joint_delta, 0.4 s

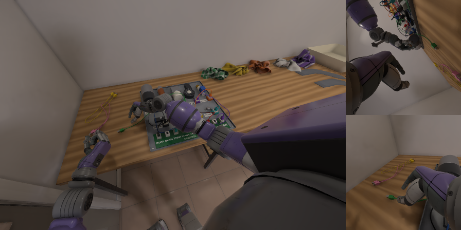R joints 39 20 -30 85 50 -49 32, 541 -20 925, -4 68 -73, 100 5 0, 13, tips 15 27 124, 16 66 125, 6 43 74, -10 40 66. L joints -2 24 -17 117 8 -1 -79, 458 138 1000, 98 22 4, -21 98 -5, 12, tips 15 -27 124, 15 -66 125, 6 -43 74, -10 -40 66. Torso joints 517. Base. Head -28 50. Camera 98 -36 1409, 57 -30 -77, -47 -88 0

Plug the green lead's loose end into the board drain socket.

R513456482389513566440501t500500500i500501500m500500500r500500500 L500501500500500501500500t500500500i500500501m500500500r500500500
